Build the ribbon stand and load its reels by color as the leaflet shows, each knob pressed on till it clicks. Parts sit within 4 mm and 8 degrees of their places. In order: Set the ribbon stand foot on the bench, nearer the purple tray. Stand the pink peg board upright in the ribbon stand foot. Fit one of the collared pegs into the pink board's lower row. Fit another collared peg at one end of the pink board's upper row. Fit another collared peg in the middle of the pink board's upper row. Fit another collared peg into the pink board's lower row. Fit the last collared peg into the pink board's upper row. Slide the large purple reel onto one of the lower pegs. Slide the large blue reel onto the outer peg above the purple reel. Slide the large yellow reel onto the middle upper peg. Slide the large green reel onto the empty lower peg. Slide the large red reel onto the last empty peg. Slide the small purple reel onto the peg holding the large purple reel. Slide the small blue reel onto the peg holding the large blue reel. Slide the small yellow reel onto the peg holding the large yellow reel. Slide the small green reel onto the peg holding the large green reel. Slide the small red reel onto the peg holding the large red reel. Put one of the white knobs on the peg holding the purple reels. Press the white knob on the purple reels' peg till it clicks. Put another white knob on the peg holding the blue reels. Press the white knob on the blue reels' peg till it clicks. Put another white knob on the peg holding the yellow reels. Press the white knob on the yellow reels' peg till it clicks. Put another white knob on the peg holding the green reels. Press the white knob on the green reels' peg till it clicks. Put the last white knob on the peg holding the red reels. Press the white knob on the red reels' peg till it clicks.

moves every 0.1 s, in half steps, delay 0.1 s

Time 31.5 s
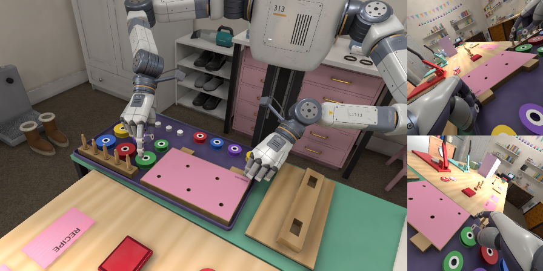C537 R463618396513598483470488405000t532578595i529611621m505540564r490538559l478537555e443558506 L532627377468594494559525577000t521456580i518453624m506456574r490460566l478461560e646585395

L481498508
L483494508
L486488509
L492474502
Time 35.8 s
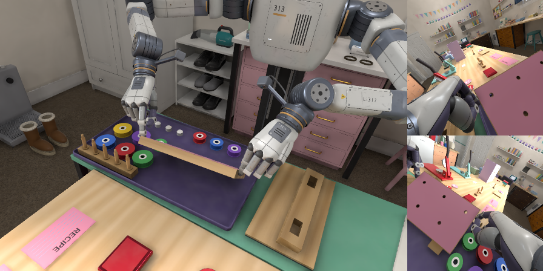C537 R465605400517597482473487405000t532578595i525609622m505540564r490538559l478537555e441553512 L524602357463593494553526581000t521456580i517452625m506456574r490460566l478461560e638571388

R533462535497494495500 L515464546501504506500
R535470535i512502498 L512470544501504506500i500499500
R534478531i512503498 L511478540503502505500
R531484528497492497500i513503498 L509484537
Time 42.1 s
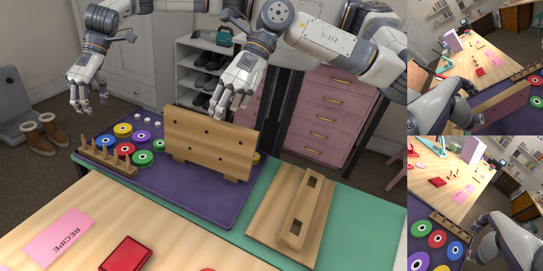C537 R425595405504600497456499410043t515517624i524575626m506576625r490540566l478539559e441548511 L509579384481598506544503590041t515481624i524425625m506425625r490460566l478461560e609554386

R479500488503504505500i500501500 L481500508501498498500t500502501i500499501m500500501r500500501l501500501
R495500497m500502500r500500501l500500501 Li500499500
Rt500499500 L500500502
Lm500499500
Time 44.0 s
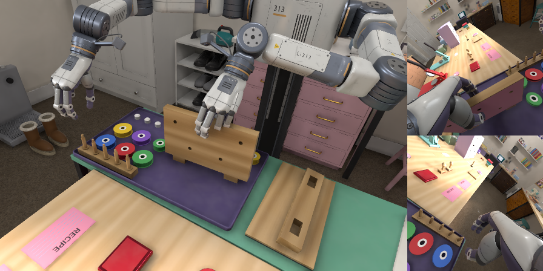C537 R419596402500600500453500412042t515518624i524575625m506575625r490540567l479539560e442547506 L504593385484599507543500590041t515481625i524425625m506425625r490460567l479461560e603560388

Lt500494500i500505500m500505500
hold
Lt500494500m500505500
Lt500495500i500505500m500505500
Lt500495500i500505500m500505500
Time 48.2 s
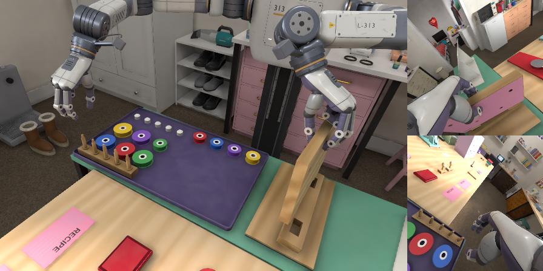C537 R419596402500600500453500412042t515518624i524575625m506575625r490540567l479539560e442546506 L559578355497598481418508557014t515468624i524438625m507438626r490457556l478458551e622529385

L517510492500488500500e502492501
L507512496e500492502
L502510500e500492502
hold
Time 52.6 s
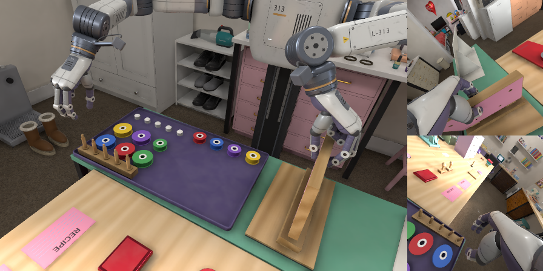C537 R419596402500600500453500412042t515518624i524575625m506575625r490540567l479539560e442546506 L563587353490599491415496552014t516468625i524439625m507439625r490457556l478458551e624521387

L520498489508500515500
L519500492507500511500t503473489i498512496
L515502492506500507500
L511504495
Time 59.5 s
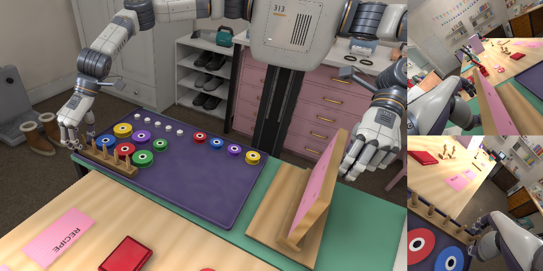C537 R417621398500600500452500412022t515527624i524563626m506565625r490540567l479539560e444556499 L575591350474595482545529585046t515484624i524424625m507423625r490460566l479461559e677534400

R500500500t500504500i500494500m500496500
Rt500504500i500494500m500495500
Rt500504500i500494500m500495500
Rt500505500i500494500m500495500 Li500500501
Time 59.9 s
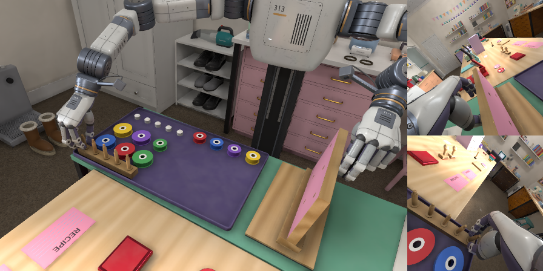C537 R417621398500600500452500412011t515532624i524556626m506561625r490540567l479539560e444556499 L575591350474595482545529585046t515484624i524423625m507423625r490460566l479461559e677534400

R500496500t500505500m500495500
R500478500t500505500i499498499m500495500 Li500500501
R500456500t500499500i499499499m500495500
R510440498499500496500t500503499i499496499m500499499r500500499
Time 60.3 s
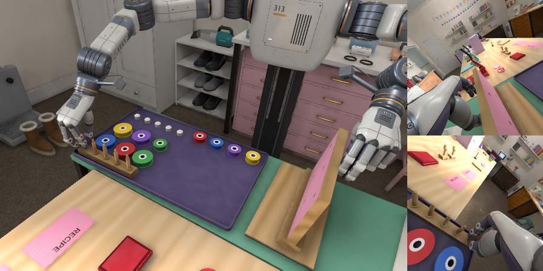C537 R417619398500600500452500412002t515536625i524551626m506555626r490540567l479539560e443556499 L575591350474595482545529585046t515484624i524423626m507423625r490460566l479461559e677534400

R523438493498500492500t501509497i500496499m500499498r500500498l500500498e497472507
R549452482494502483500t502513496i500497499m500499498r500500497l501500497 Li500500499
R576474474490506474500r500500497
R593492468488506468500t501509497m500495498r500500497l501501497
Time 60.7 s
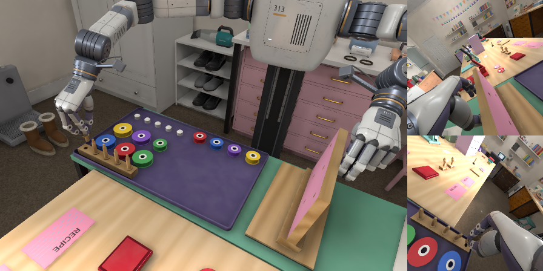C537 R422608396506600497452501412000t515537624i524548625m506555625r490540565l479539558e443551500 L575591350474595482545529585046t515484624i524423626m507423625r490460566l479461559e677534400

R597496465486506466500t501507498m500493497r500500497
R597500467486506466500t500504499i499499500m500494498r500500497l500500498
R597500467486506464500m500495498r500500497l500500498e504514489
R597502467486506464500e505514485
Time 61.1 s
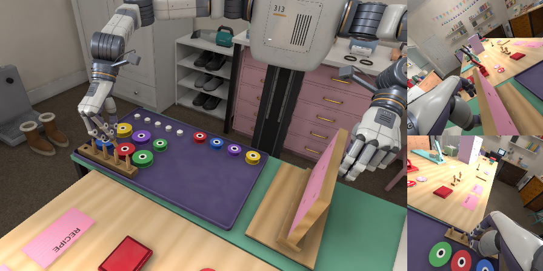C537 R443606389528595488448504415000t515538624i524548625m507555625r490540561l479540555e443554499 L575591350474595482545529585046t515484624i524423625m507423625r490460566l479461559e677534400

R599500467486506466500m499496498r500501498e505514486
R597502467486506466500e507520484
R599500467486506466500e508524482
R597502467486506466500i501500500m500495498r499501499l500501499e510526479
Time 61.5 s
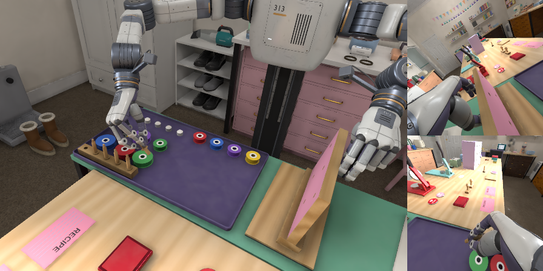C537 R464606381550584477446509416000t515538624i523548625m506555625r490541559l479540554e444557496 L575591350474595482545529585046t515484624i524423625m507423625r490460566l479461559e677534400

R599502467486506466500e512530479
R599502467486506466500e514532474
R601502466486506466500e518536471
R597502467486506466500e522544470
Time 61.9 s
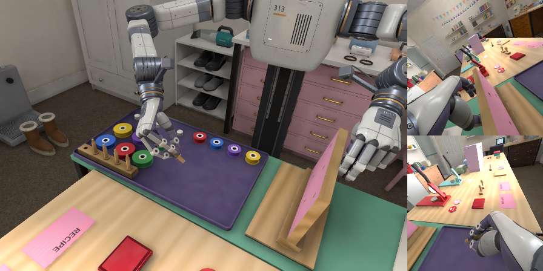C537 R486606374567567467445514417000t515538624i525548625m506555625r490542558l478541553e447563491 L575591350474595482545529585046t515484624i524423625m507423625r490460566l479461559e677534400

R601504466486506464500e527552467
R599504467486508466500 Li501500501
R601504466486508466500
R601504466486506466500t500505498i499500500m500494497
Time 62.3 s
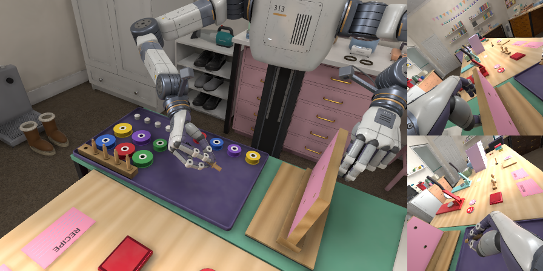C537 R507605367579545458446519418000t516538624i525548625m506555625r490542558l478541553e452573484 L575591350474595482545529585046t515484624i524423625m507423625r490460566l479461559e677534400

R599504465486506466500t500506498i499499500 L500500500
R595508466489506470500t500507498m500493497r500501499
R589512467490506476500t499506498m500495497
R578516465492504485500t499505499m499495498 Li500500499
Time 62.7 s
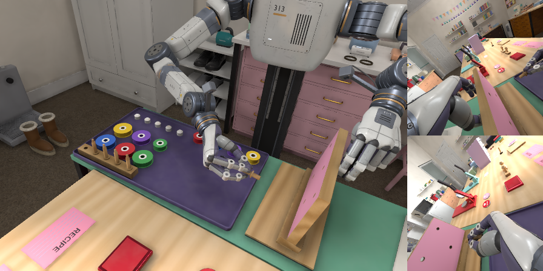C537 R528605359585522452448524418000t516538624i524548625m506555625r490542558l478541553e466592478 L575591350474595482545529585046t515484624i524423626m507423625r490460566l479461559e677534400

R566520466496502493500t500507498e565538469
R551518472t500506498e549522472
R534514480m500495497e535514482
R518508490t500505498r500500501e521508491
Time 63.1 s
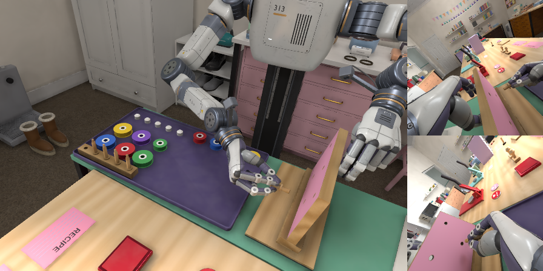C537 R542609353586514450448526418000t515538624i524548625m506555625r490542557l478541553e480601472 L575591350474595482545529585046t515484624i524423625m507423625r490460566l479461559e677534400

Re508504498
hold
Li499500500
hold
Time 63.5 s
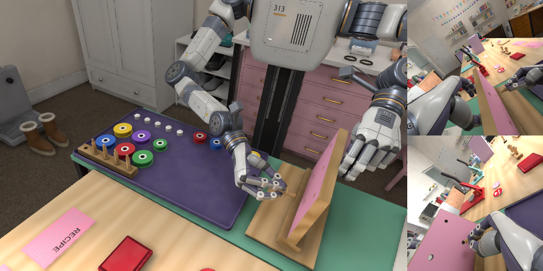C537 R544610351585514450448526419000t515538624i524547625m506555625r490542558l478541553e482602471 L575591350474595482545529585046t515484624i524423625m507423625r490460566l479461559e677534400

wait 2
R503500497503502503500t499505499i500501500m500496499l500500501
R509498496506502507500t499504499m500497499
R513496495507502511500r500499501
R513496493505502511500l501499501 Li501500500
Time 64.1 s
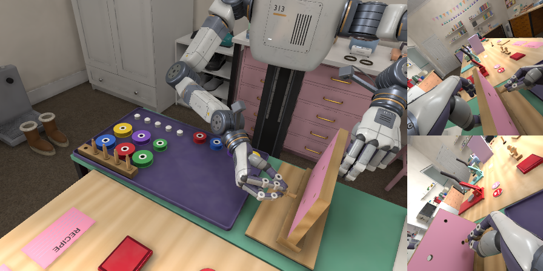C537 R545610351585517449447526419000t514537624i523547624m506555625r490542558l478541553e483602470 L575591350474595482545529585046t515484624i523423625m507423625r490460566l479461559e677534400

R511498493r500499501 Li501500501
R507500494t501504499r500500501
R505502497
R503500497
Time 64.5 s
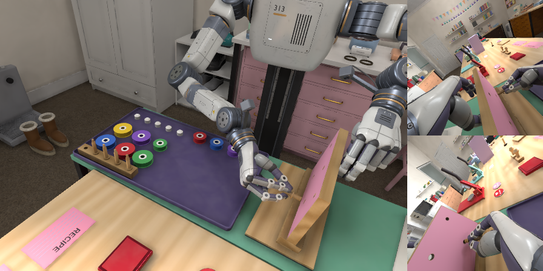C537 R547610350583522449445525420000t514537624i523546624m506555625r490541560l479540554e485602468 L575591350474595482545529585046t515484624i524423626m507423625r490460566l479461559e677534400

R504500499
hold
hold
Li501500499
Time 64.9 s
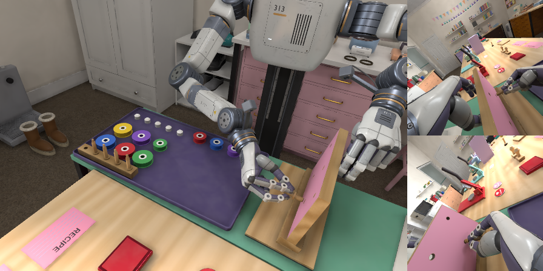C537 R548610349583522449445525420000t514537624i523546624m506555625r490541560l479540554e486602468 L575591350474595482545529585046t515484624i524423626m507423625r490460566l479461559e677534400

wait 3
Li500499500
hold
hold
R500500498502498501500t502505499 Li499500500
R500500498505496505500
R499498496506496507500
R500500498503496505500
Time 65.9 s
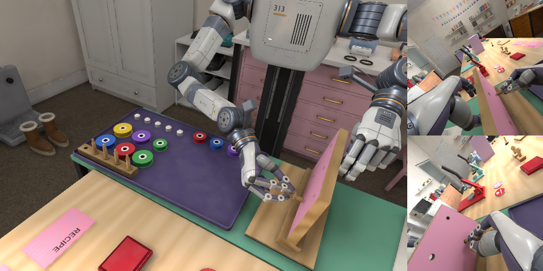C537 R548610349584525451446526420000t514537624i523546624m506555625r490541560l479540554e485601466 L575591350474595482545529585046t515484624i523423625m507423625r490460566l479461559e677534400

hold
R500500500500498502500
hold
Li501499501
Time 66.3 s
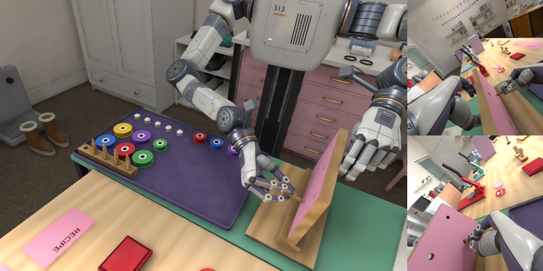C537 R548610349584527453446525419000t514537624i523546624m506555625r490541560l479540554e484599465 L575591350474595482545529585046t515484624i523423625m507423625r490460566l479461559e677534400

hold
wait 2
R502500500e495492497 Li500501500
R504498499502498500500e495490495
R504498499e499494494
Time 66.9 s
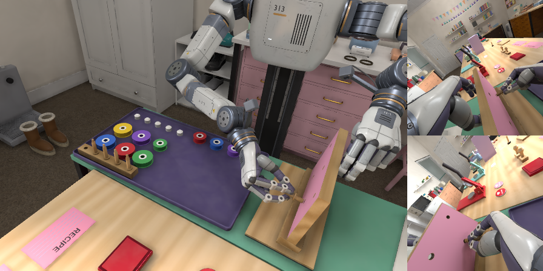C537 R548610349584527453447525419000t514537624i523546624m506555625r490541560l479540554e483598465 L575591350474595482545529585046t515484624i524422626m507423625r490460566l479461559e677534400

R506500499e503500497
R505502497e503500497 Li500501499
R505502497e505500497
R505500497e505500497
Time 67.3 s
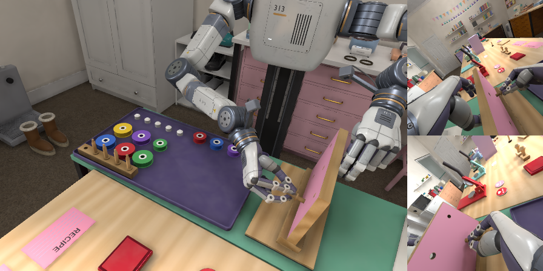C537 R549610349584528454447526419000t514537624i523546624m506555625r490541560l479540554e483597464 L575591350474595482545529585046t515484624i524423626m507423625r490460566l479461559e677534400

R505500497e505500497
Li501499500
hold
hold
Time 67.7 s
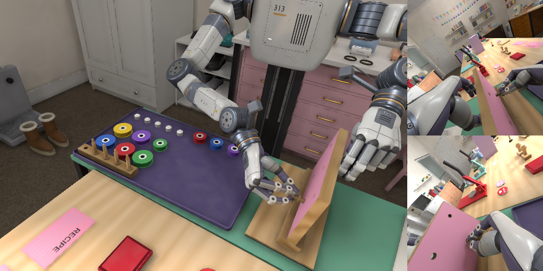C537 R550610348584528454447526419000t514537624i523546624m506555625r490541560l479540554e484597463 L575591350474595482545529585046t515484624i524423625m507423625r490460566l479461559e677534400

R504502499 Li500499500
R509502496
R511502493
R511500493
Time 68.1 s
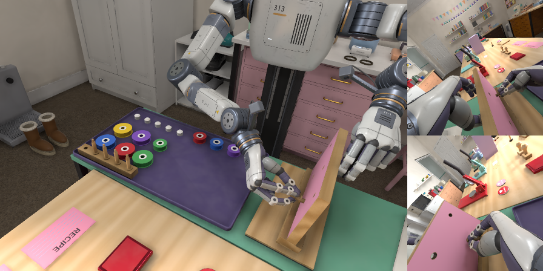C537 R551610347584528454447526419000t514537624i523546624m506555625r490541560l479540554e485597463 L575591350474595482545529585046t515484624i524423625m507423625r490460566l479461559e677534400

R511500493
R509502494
R505502497
Li500500501
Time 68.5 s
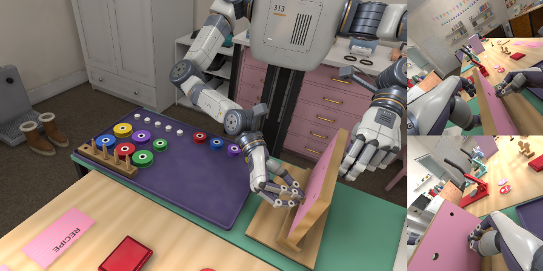C537 R553610346584528454447526419000t514537625i523546624m506555625r490541560l479540554e487598461 L575591350474595482545529585046t515484624i524423625m507423625r490460566l479461559e677534400

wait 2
Rt501503499i500501500m500498499
Rt501500500i500501500m500499500
Rt500498500i500502501m500502500
Rt500496500i500505502m500505500
